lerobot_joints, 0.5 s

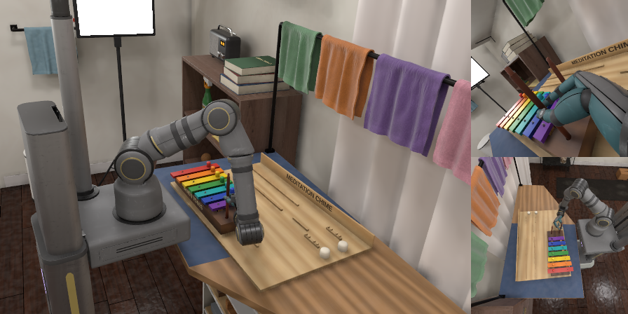R joints 28 52 -19 117 74 100 -87, 334 -31 131, -26 95 -15, 97 26 -3, 0, tips 13 29 105, 13 47 106, 4 34 57. Torso joints 580. Base. Camera -250 -1035 838, 46 77 -44, 87 -49 4
{"j1.pos": 28.2, "j2.pos": 52.1, "j3.pos": -19.1, "j4.pos": 117.0, "j5.pos": 73.7, "j6.pos": 100.0, "j7.pos": -86.8, "grip.pos": 0, "thumb_x.pos": 12.6, "thumb_y.pos": 28.8, "thumb_z.pos": 104.6, "index_x.pos": 13.4, "index_y.pos": 46.7, "index_z.pos": 105.9, "middle_x.pos": 4.2, "middle_y.pos": 33.7, "middle_z.pos": 56.7, "t1.pos": 580.5, "forward.pos": 0.0, "left.pos": 0.0, "turn_left.pos": 0.0}

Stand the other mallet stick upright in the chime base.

{"j1.pos": 28.6, "j2.pos": 54.6, "j3.pos": -18.6, "j4.pos": 115.8, "j5.pos": 74.0, "j6.pos": 99.1, "j7.pos": -88.0, "grip.pos": 0, "thumb_x.pos": 12.7, "thumb_y.pos": 34.8, "thumb_z.pos": 103.2, "index_x.pos": 14.4, "index_y.pos": 39.9, "index_z.pos": 103.6, "middle_x.pos": 4.1, "middle_y.pos": 33.4, "middle_z.pos": 56.4, "t1.pos": 580.5, "forward.pos": 0.0, "left.pos": 0.0, "turn_left.pos": 0.0}
